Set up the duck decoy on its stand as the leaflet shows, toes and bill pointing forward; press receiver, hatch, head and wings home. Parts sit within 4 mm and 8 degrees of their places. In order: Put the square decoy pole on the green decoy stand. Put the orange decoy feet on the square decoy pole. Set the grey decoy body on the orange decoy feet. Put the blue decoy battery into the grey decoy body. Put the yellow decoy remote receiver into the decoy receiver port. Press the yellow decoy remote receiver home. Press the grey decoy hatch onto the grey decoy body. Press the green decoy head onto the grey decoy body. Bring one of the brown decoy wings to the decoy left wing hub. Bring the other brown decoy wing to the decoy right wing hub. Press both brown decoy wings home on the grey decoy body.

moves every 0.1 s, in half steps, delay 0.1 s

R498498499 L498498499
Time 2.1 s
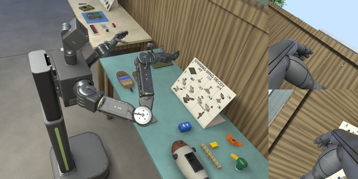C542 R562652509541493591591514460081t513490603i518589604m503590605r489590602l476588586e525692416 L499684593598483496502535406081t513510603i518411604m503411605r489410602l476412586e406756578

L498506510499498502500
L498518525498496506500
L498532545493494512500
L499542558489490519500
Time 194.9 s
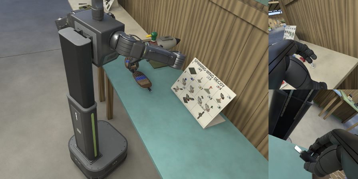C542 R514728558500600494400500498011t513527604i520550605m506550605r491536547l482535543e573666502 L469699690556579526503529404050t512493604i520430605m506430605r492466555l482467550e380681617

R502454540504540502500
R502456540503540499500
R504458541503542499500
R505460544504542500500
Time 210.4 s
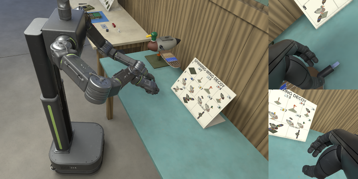C542 R541706476525596516596477485026t513520605i520558605m506558606r491534555l482533549e473645409 L548759553503600492410499456030t513482605i520440605m505439605r492466555l482467550e461706587

L498500504
hold
hold
L497498503
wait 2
L500510500
L501522498499500502500
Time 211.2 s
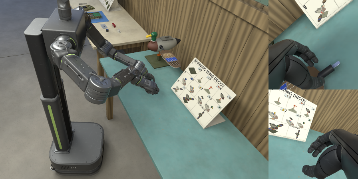C542 R541706476525596516596477485026t513520605i520558605m506558606r491534555l482533549e473645409 L548759553503600492410499456030t512482605i520440605m505439605r492466555l482467550e461706587

L501530498
L501530498
L500526500
L498522499
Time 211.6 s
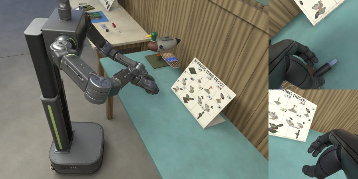C542 R541706476525596516596477485026t513520605i520558605m506558606r491534555l482533549e473645409 L548765553502600492410498456030t513482605i520440605m505439605r492466555l482467550e462706584

L498518499
L498512499
hold
L497502501
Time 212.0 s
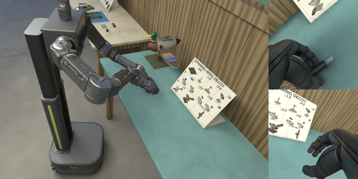C542 R541706476525596516596477485026t513520605i520558605m506558606r491534555l482533549e473645409 L549768553502600492410498456030t513482605i520440605m505440605r492466555l482467550e462706583

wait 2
L497502501t500494500i500504500m500504500
hold
L497504501t500494500i500504500
Lt500495500i500504500m500504501
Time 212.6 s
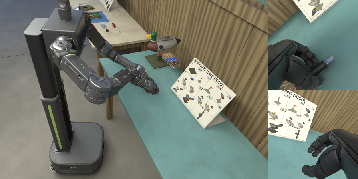C542 R541706476525596516596477485026t513520605i520558605m506558606r491534555l482533549e473645409 L549768553502600492410498456022t513477605i520443605m505442605r492466555l482467550e462706583

Lt500496500i500504500m500504501
Lt500495500i500504500
Lt500495500i500504500m500505500
Lt500500499i501500500m500505500
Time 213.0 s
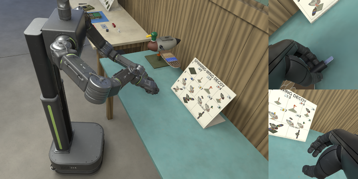C542 R541706476525596516596477485026t513520605i520558605m506558606r491534555l482533549e473645409 L549768553502600492410499456015t513473605i520447605m506445605r492466555l482467550e462706583

Lt500500499m500505500
Lm500505500
Li499500500
Lt501495499i499503500m499501500
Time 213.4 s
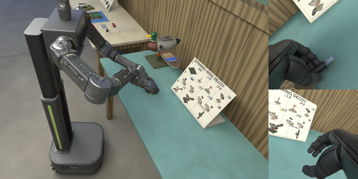C542 R541706476525596516596477485026t513520605i520558605m506558606r491534555l482533549e473645409 L549768553502600492410499456015t512475605i520447605m506448605r492466555l482467550e462706583

Lt501487496i499506498m499504498r500500498l501500498
Lt502481493i499509497m499507497
Lt502481494r500500497
Lt502483494m500508497l501500498
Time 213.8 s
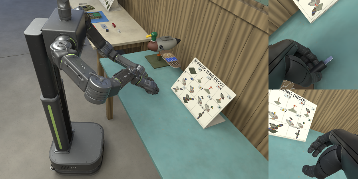C542 R541706476525596516596477485026t513520605i520558605m506558606r491534555l482533549e473645409 L549768553502600492410498456011t513472604i520448605m505448604r492466553l483467548e462706583

Lr500500498
Lr500500498l500500498
Li498508497r500500498l500500498
hold
L496496500r500500498l500500498
L496486500
L497472501
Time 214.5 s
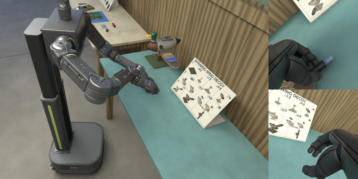C542 R541706476525596516596477485026t513520605i520558605m506558606r491534555l482533549e473645409 L548768553502600492410498456011t513472604i519448605m506449605r492466550l482467545e462706583

L499458502t501489496i500506498m499505498r500499498l500499499e506494516
L499448502e507492518
L497438501l500499499e509492519
L494430504500502500500t501487495i499506498m500506497r499499499l500499499
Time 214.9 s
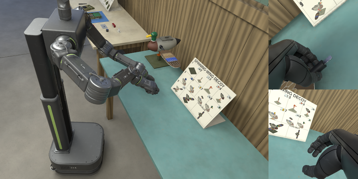C542 R541706476525596516596477485026t513520605i520558605m506558606r491534555l482533549e473645409 L549760553502600492410498456011t513472604i520449605m505448605r492466548l482466544e462706587

L489426510502506501500t501485495i499507498m500507497
L482426522500512500500t502483494i498508498m499508497
L470430535500518500500r500499499
L459440545499520502500m499509496
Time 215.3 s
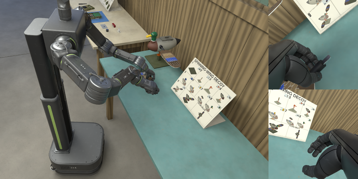C542 R541706476525596516596477485026t513520605i520558605m506558606r491534555l482533549e473645409 L547747555502600492408499460011t512472604i520449605m505448605r491465547l482465543e460705594

L454448552499522502500
L449456556501520503500
L448460560502520501500
L445466561500518500500
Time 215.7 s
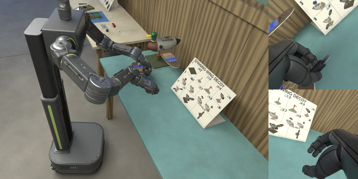C542 R541706476525596516596477485026t513520605i520558605m506558606r491534555l482533549e473645409 L538738564500600492404498472011t512472604i519448605m505448605r491464547l482465543e453703608

L445468561500518500500e454468580
L445470561499518502500
L444472563499518502500
L442474562499518502500
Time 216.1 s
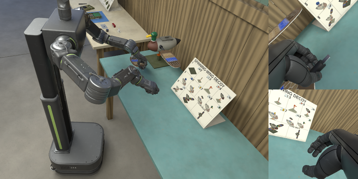C542 R541706476525596516596477485026t513520605i520558605m506558606r491534555l482533549e473645409 L528732575500600492401499483011t512472604i519448605m505448605r491464547l482465543e444696622

L442474562500518500500
L446474559502516501500
L450476555501516503500
L458478547499514502500
